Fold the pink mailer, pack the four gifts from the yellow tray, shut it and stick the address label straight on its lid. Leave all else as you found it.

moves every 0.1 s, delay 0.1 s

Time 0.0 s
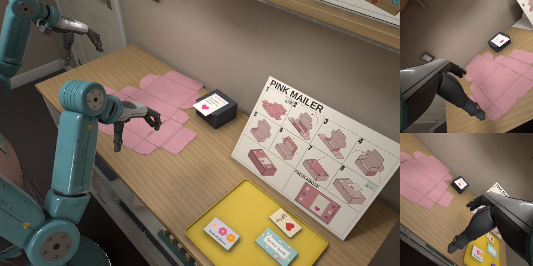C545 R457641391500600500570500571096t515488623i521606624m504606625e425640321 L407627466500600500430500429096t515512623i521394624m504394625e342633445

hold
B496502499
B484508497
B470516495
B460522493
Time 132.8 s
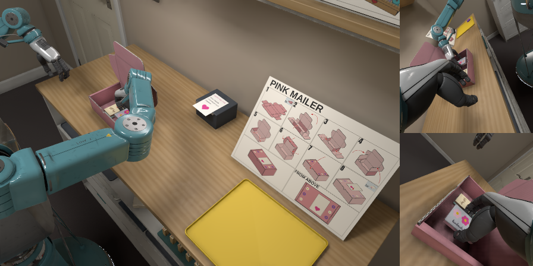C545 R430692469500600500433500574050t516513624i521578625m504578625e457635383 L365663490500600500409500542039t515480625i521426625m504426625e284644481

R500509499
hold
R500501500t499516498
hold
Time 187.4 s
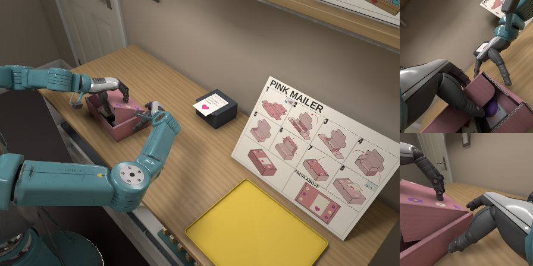C545 R445689462431566529531490595096t515488623i521604625m504607625e455648356 L428674464530594518420535452054t516508623i521439626m504439627e335660482

L489508492496502509500
L490510492495501510500
L491512493494501511500i499509497
L491515493493501512500m500511496
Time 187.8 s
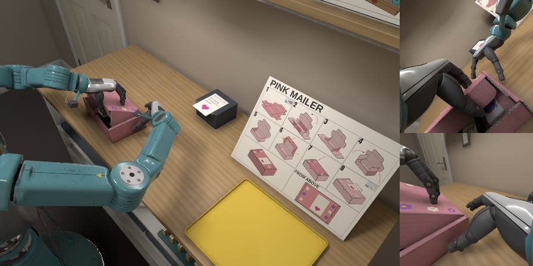C545 R445689462431566529531490595096t515488623i521604625m504607625e455648356 L425674462523596514416527452056t516508623i521438626m504436628e336660483

L492518493492500513500
L492521493492500514500m501514496
L492523493493500513500e503500498
L493523494494501511500
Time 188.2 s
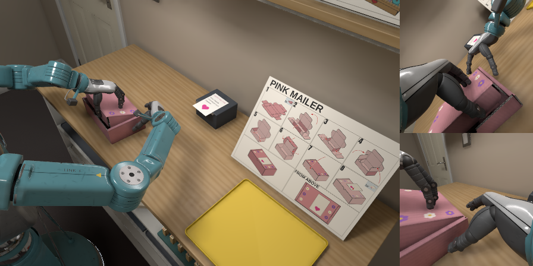C545 R444689462431566529531490595096t515488623i521604625m504607625e455648356 L422676459513599507414515451064t518511623i520434627m503429629e337659482

L495517496495501508500
hold
Lt500499500m500499501
Lt500501500
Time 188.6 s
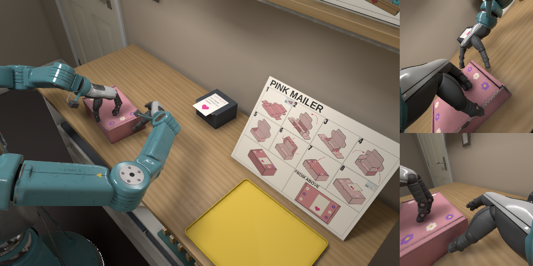C545 R445689462431566529531490595096t515488623i521604625m504607625e455648356 L420681458505600502413505451045t516507623i520447623m505445624e338660481

Lt500502500m500497502
Lm500496502
hold
Lm500496502
